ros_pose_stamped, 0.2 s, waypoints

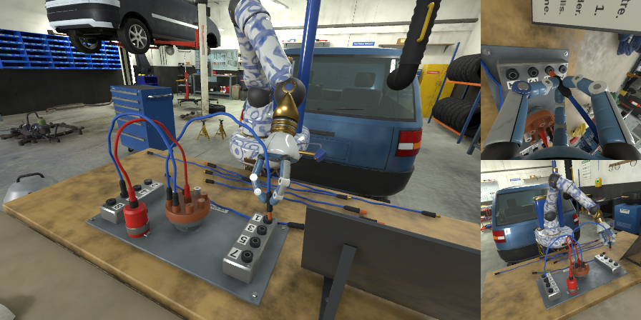R 562 217 164, 53 5 -85, 79 -39 47, 9, tips 0 -12 144, 11 6 144, -13 5 145. Base. Camera 965 318 432, -84 -37 -39, -42 91 3
pose: {position: {x: 0.5617, y: 0.2172, z: 0.1642}, orientation: {x: 0.797, y: 0.537, z: 0.244, w: 0.130}}
gripper: {position: 0.0093}
thumb: {thumb_x: 0.0000, thumb_y: -0.0117, thumb_z: 0.1439}
index: {index_x: 0.0113, index_y: 0.0056, index_z: 0.1443}
middle: {middle_x: -0.0126, middle_y: 0.0052, middle_z: 0.1450}
base: {forward: 0.0000, left: 0.0000, turn_left: 0.000}

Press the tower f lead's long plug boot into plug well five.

pose: {position: {x: 0.5829, y: 0.2093, z: 0.1382}, orientation: {x: 0.774, y: 0.563, z: 0.238, w: 0.164}}
gripper: {position: 0.0006}
thumb: {thumb_x: 0.0000, thumb_y: -0.0061, thumb_z: 0.1413}
index: {index_x: -0.0009, index_y: -0.0005, index_z: 0.1366}
middle: {middle_x: 0.0043, middle_y: -0.0008, middle_z: 0.1350}
base: {forward: 0.0005, left: 0.0001, turn_left: 0.000}
